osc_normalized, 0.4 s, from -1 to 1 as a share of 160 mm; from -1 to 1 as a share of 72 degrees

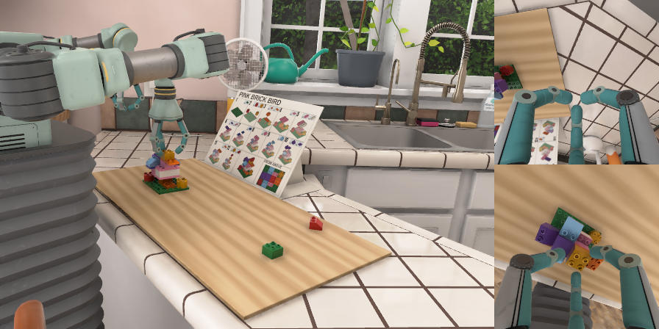R 500 28 126, 2 0 -100, -23 -97 0, 45, tips 0 -29 145, 28 15 146, -27 14 146. L 551 321 193, 1 0 -100, -20 98 0, 15, tips 0 15 132, 13 -8 133, -14 -8 133. Base. Camera -233 -931 442, 72 63 -28, 67 -74 5

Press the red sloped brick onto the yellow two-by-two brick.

[0.090, -0.454, 0.051, 0.001, 0.007, 0.098, 0.32, 0.000, -0.007, -0.002, 0.000, 0.000, 0.000, 0.000, 0.000, 0.000, 0.000, 0.002, -0.001, 0.000, 0.000, 0.000, 0.79, 0.000, 0.000, 0.000, 0.000, 0.000, 0.000, 0.000, 0.000, 0.000, 0.000, 0.000, 0.000]
